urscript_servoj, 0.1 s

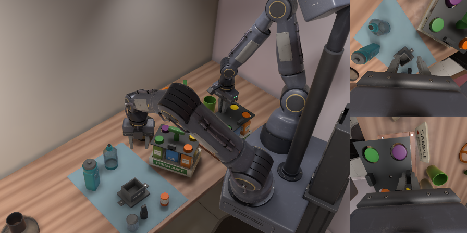R joints -13 27 -14 128 -31 28 -48, 348 -207 922, 1 0 -100, 97 -25 1, 11. L joints 5 39 12 95 -34 54 -31, 499 196 961, 0 0 -100, -84 -54 0, 46. Torso joints 575. Base. Camera -133 1028 2092, 37 -63 -68, -85 -53 4
servoj([-0.2202, 0.4748, -0.2471, 2.2386, -0.5355, 0.4907, -0.8356]) # right
rq_move(230) # right
servoj([0.0896, 0.6732, 0.2067, 1.6554, -0.6020, 0.9396, -0.5395]) # left
rq_move(148) # left
set_torso([0.575])
set_base([0.000, 0.000, 0.0000])

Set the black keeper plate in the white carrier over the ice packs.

servoj([-0.2173, 0.4991, -0.2539, 2.2395, -0.5432, 0.4649, -0.8280]) # right
rq_move(255) # right
set_base([0.000, 0.000, 0.0003])
